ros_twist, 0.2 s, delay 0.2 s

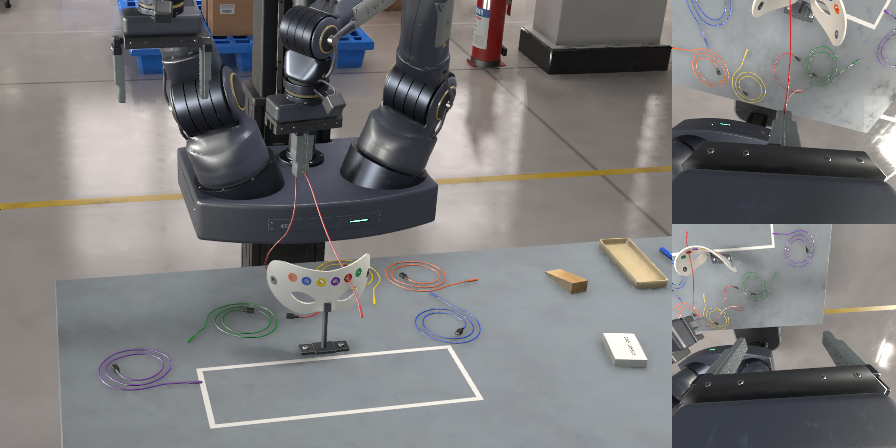R 373 -319 366, 0 0 -100, 0 -100 0, 110. L 375 -107 230, -5 -2 -100, 17 -99 1, 0. Camera 1943 -512 927, -86 26 -44, 26 96 5

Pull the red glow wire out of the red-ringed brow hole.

right_twist: {linear: {x: 0.000, y: 0.000, z: 0.000}, angular: {x: 0.00, y: 0.00, z: 0.00}}
right_gripper: {position: 0.110}
left_twist: {linear: {x: -0.102, y: -0.027, z: 0.097}, angular: {x: -0.06, y: 0.35, z: 0.12}}
left_gripper: {position: 0.000}
